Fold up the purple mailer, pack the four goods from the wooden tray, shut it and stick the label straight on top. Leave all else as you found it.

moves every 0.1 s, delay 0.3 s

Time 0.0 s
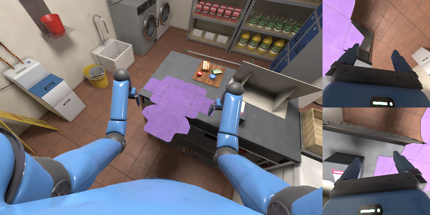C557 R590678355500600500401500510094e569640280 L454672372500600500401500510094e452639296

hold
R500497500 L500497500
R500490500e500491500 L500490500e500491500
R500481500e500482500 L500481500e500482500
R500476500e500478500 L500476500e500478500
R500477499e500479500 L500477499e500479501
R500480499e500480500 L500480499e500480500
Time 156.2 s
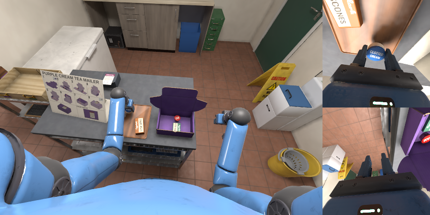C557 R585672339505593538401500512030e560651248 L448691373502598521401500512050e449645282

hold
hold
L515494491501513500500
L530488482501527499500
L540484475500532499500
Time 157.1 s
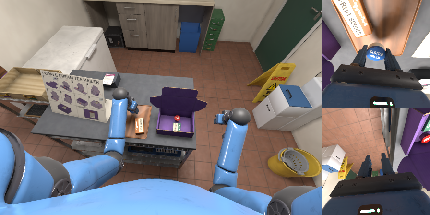C557 R585672339505593537401501512030e560651248 L462685365511598519412500548050e452648275

L553492483500532498500
L555496489500532499500
L557499493501532499500
L557500494501531498500
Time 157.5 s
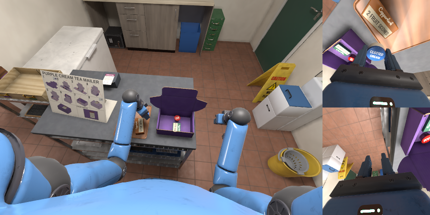C557 R585672339505593538401501512030e560651248 L483679354521597512445501583050e456648273

L557500494501530498500
L556499495500525498500
L555499495500517499500
L556500496500509499500
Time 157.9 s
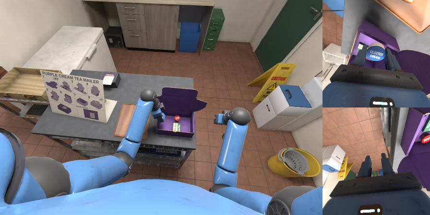C557 R585672339505593537401501512030e560651248 L508679350525597502490501599050e464645280

L554503496
L542512497
L527523499501499500500
L513532500501499502500
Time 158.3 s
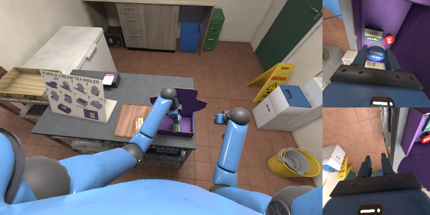C557 R585672339505593537401501512030e560651248 L533679348526596496513501599050e475640286

L503535500501499504500
L499534500501499504500
L499530501501500503500
L500522500
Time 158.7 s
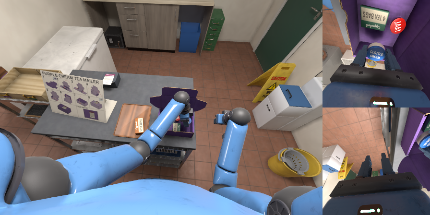C557 R585672339505593537401501512030e560651248 L543692347523597497512501599050e479638287

L499514500
L499508500
L499504500500499500512
L500502500
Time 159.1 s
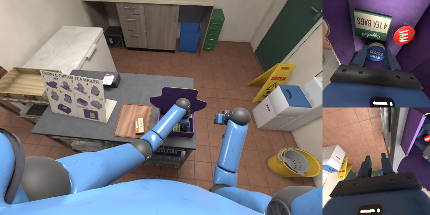C557 R585672339505593537401500512030e560651248 L543702347520598497512500599050e480637287

hold
hold
hold
hold
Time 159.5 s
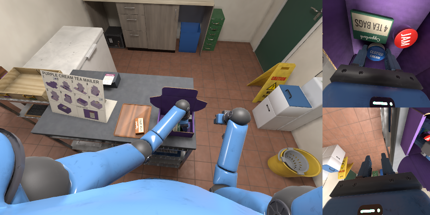C557 R585672339505593538401501512030e560651248 L543704348521598498512500599051e481637288

hold
hold
hold
L500492500
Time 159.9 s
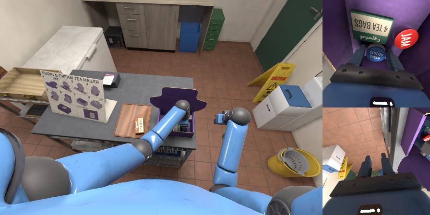C557 R585672339505593537401500512030e560651248 L543704347520598497512500599062e480637288

L500484500
L499474500500500503500
L498465500501500505500
L498460500501500504500
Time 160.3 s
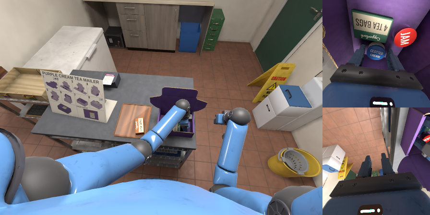C557 R585672339505593537401500512030e560651248 L543701348520598498511500599062e480637287

L496461499
L485469499
L472479500
L464489500
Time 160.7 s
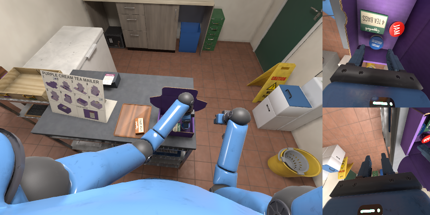C557 R585672339505593538401500512030e560651248 L541684348515599499511499599062e481637288

L460497499499498500518
L460500499500486500500
L460500500500473500500
L460499501500468500500
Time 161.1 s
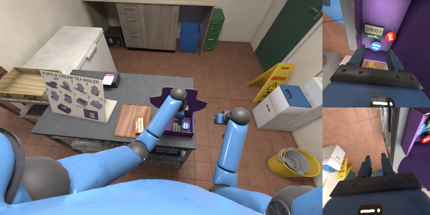C557 R585672339505593537401500512030e560651248 L527678347516599498510500599062e474641285

L461499501501467500500
L460500501501467499500
L459500501501467499500
L459499500501467500500
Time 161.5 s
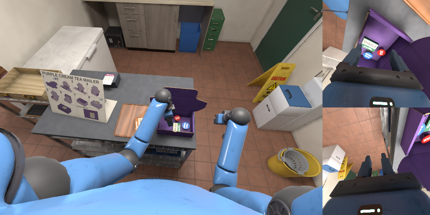C557 R585672339505593538401500512030e560651248 L509678348515599507465499594080e465646277

L460500500501467500500
L460503500500467500500
L460506499500467500500
L461508498501467500500
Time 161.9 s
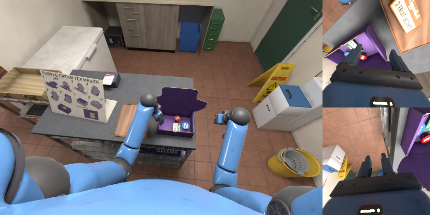C557 R585672339505593538401500512030e560651248 L491678348511598515424499565080e458649270

L461510497501467500500
L462511497501467499500
L466510498501469500500
L480506498501481500500
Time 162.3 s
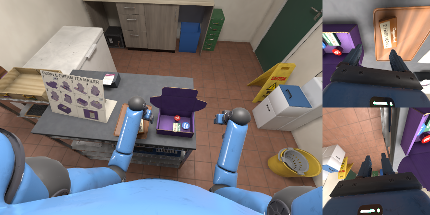C557 R585672339505593538401500512030e560651248 L474681347503598519402499519080e453650263

hold
L500500500
hold
hold
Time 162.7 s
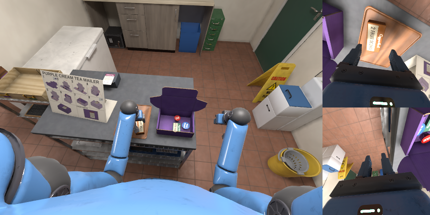C557 R585672339505593538401501512030e560651248 L464684347498598521401500489080e452651259

hold
L505514499
L509527499499499500500
L507530499
L502525500
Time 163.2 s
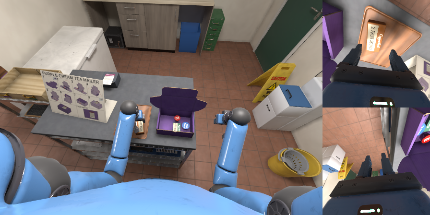C557 R585672339505593538401500512030e560651248 L465685347498598521401500489080e452651259

L500520500
L500514500
L500507499
L500503499
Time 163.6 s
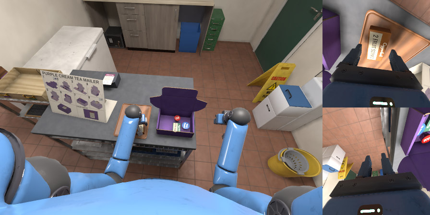C557 R585672339505593537401500512030e560651248 L467697346497598520401500488080e451651257

L500501500
hold
L500500500501500500468
hold
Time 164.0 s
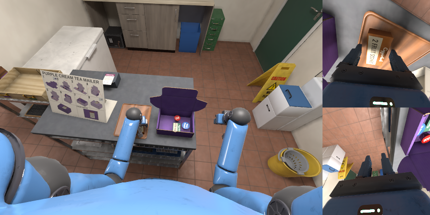C557 R585672339505593538401500512030e560651248 L467701346498598520401500489080e451651257

hold
hold
hold
hold
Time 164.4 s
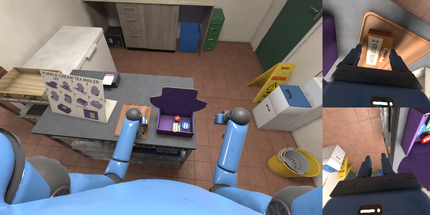C557 R585672339505593537401500512030e560651248 L467701347498598521401500489080e451651257

hold
hold
L500498500
L500492500500500500490
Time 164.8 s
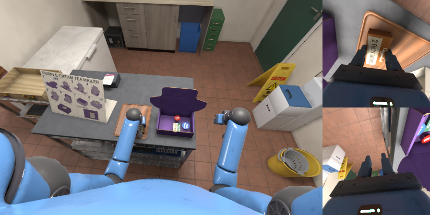C557 R585672339505593538401500512030e560651248 L467701346498598521401500489055e451651257

L500483500
L500473500
L500467500
L500477500
hold
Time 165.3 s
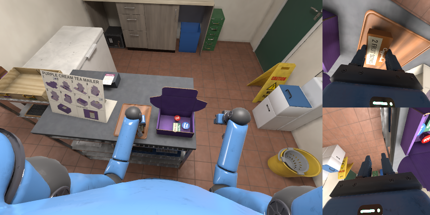C557 R585672339505593537401500512030e560651248 L467694346498598521401500489055e451651257

hold
hold
hold
hold
L502482501501504500500
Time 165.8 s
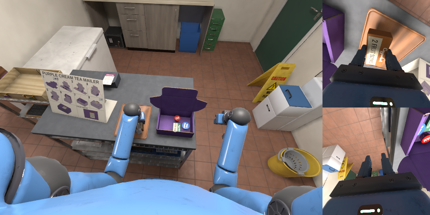C557 R585672339505593537401500512030e560651248 L467688346498598521401500489055e452651259

L508467502502507500500
L528470507502508500500
L548481511502509500500
L560490511502509500500
L564498507502508500500
